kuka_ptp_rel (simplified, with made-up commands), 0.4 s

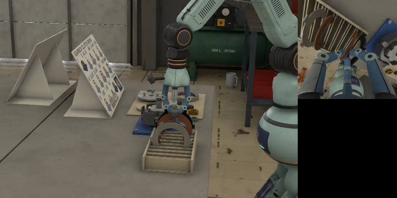R joints -23 17 110 -4 45 126, 405 174 125, 1 0 -100, -17 -98 0, 14, tips 0 -15 146, 13 8 147, -13 8 147. Torso joints 271. Base. Camera 548 1740 644, -3 -96 -29, -100 3 1

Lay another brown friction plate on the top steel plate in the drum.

PTP_REL {A1 0.07, A2 0.65, A3 0.45, A4 -0.08, A5 -1.10, A6 0.05}
GRIP(14.1)
